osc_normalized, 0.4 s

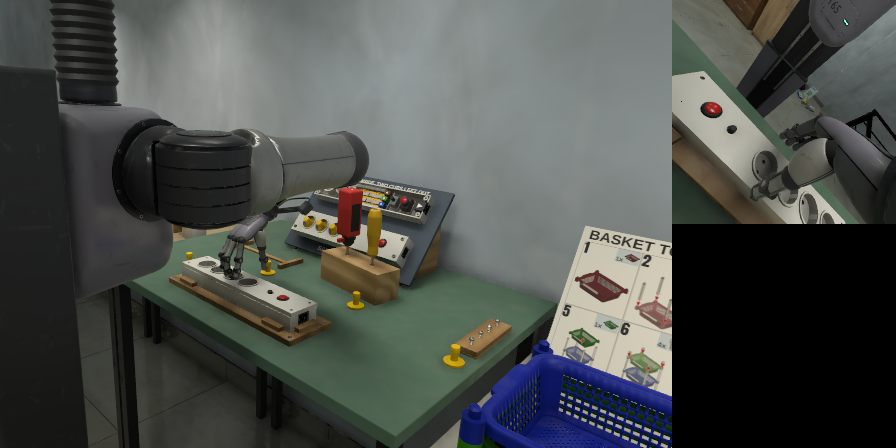R 412 39 81, -5 -7 -100, -98 21 3, 67, tips 12 -4 105, 17 77 108, 3 76 106, -11 76 103. Base. Camera -343 -532 433, 86 43 -26, 46 -89 5

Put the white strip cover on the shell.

[0.001, 0.000, 0.005, 0.000, 0.000, 0.000, -0.84, 0.001, -0.012, -0.008, 0.006, 0.021, -0.014, 0.000, 0.010, 0.000, 0.000, 0.006, 0.000, 0.000, 0.000, 0.000]
